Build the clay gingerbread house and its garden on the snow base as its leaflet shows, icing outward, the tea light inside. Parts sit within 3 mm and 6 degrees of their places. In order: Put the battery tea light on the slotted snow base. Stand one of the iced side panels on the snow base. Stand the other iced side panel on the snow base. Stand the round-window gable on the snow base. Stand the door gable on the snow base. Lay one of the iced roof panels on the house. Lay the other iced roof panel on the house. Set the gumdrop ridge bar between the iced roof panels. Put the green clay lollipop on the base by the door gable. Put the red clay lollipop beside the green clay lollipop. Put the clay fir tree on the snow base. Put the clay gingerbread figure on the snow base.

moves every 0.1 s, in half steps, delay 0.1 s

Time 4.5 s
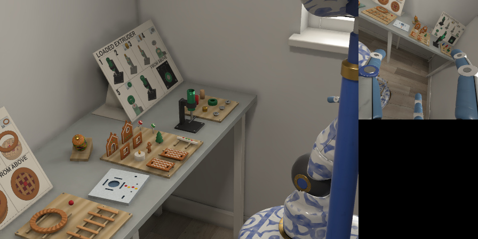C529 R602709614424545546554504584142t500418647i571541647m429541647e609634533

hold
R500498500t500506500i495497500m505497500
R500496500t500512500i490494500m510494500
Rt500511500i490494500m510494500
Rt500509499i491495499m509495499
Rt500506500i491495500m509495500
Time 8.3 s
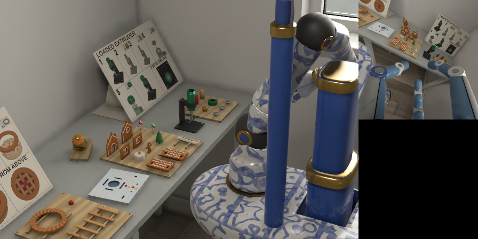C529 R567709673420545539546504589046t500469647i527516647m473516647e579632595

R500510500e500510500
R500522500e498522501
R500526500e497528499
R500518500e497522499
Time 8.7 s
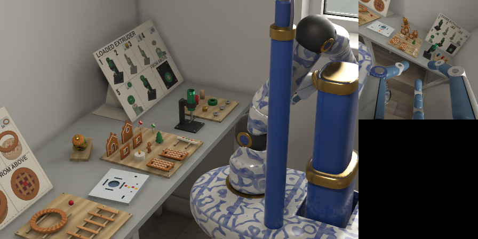C529 R567711673420545539546504589046t500469647i527516647m473516647e579634595

hold
hold
hold
hold
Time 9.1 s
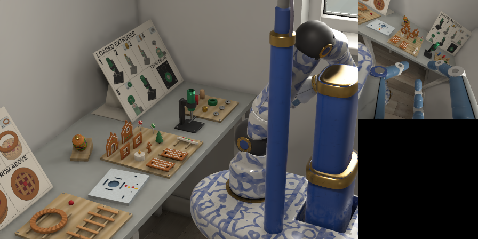C529 R567714673420545539546504589046t500469647i527516647m473516647e578637595

hold
R498500501499498498500
R494500506498496494500
R488500515498492485500e485490514
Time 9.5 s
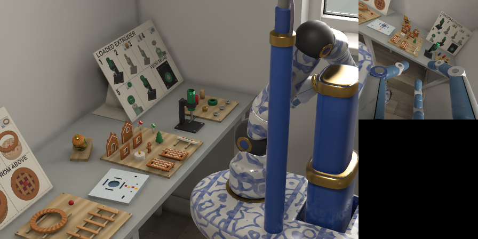C529 R566714673420546538545504589046t500469647i527516647m473516647e578637595

R481500522495486477500e475486521
R472500527492480469500e466484529
R465500534492476462500e454480536
R456502542494474457500e444478543
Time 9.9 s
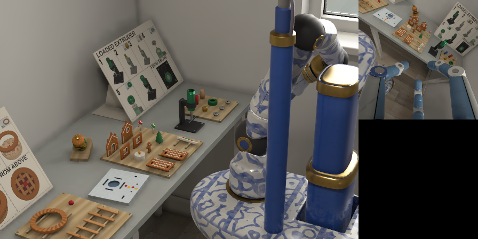C529 R562714678427562527534500594047t500469647i527516647m473516647e573634600

R444506550495470451500e436480548
R433508555496466448500e429484552
R419512559497462447500e425490553
R402520558500460448500e420494553
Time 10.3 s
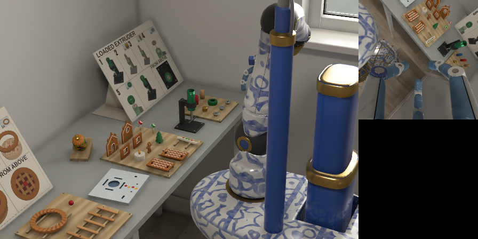C529 R549716688450586508510496599047t500469647i527516647m473516647e560630610

R383528555504458450500e417500553
R371538547507456455500e416506551
R357548536509454461500e418512550
R346556520508454469500e420518546
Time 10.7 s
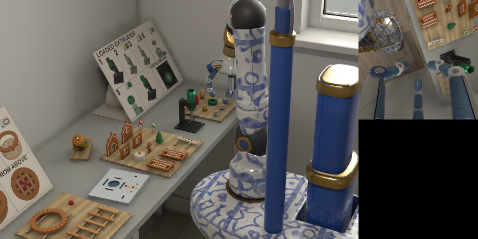C529 R524724698483599499476497597047t500469647i527515647m473516647e541630623

R343562503507454477500e425522543
R344566486506456484500e431526537
R353566470505458490500e439526531
R363564457502462496500e446526527
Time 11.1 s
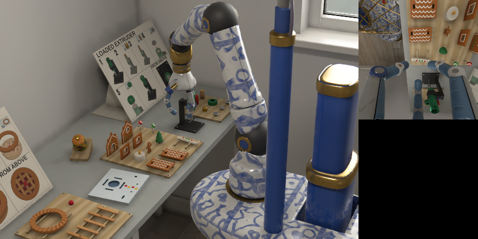C529 R491738698501600501445500584047t500469647i527515647m473516647e523635633

R378558450500468500500e456524523
R398548449499474503500e464522518
R422536455499478506500e474518514
R444526464499484506500e482512509
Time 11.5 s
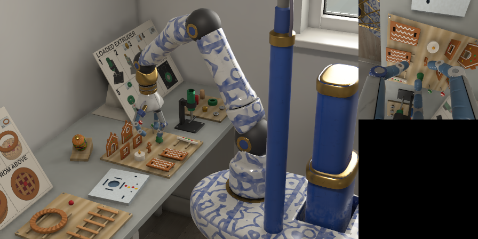C529 R466750687502600501427501569047t500469647i527515647m473516647e512641638

R467514478498492504500e490506506
R486506490e498502504
hold
hold
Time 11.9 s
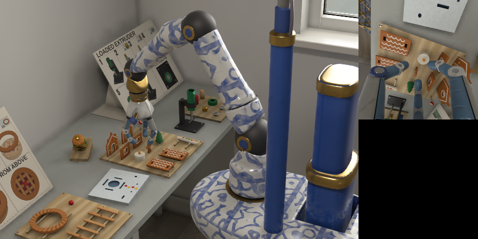C529 R459753682501600500424501565047t500469647i527515647m473516647e509643640

R500498500
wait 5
R494504499
R489510498501498502500
R482522497
